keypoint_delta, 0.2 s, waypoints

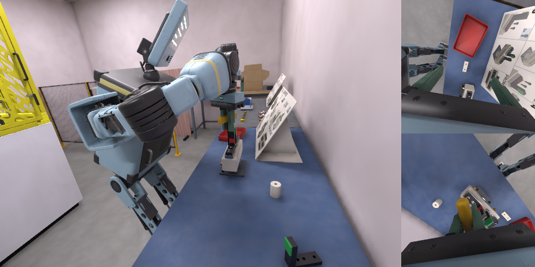R 75 212 601, 0 100 0, -64 0 77, 17. L 139 159 948, 0 100 -1, 95 0 -32, 110. Base. Camera 430, -4 35 94, 99 10 0

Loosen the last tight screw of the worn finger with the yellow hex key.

R500491501485500512513500489 L500499500499501499499501499 B499500500
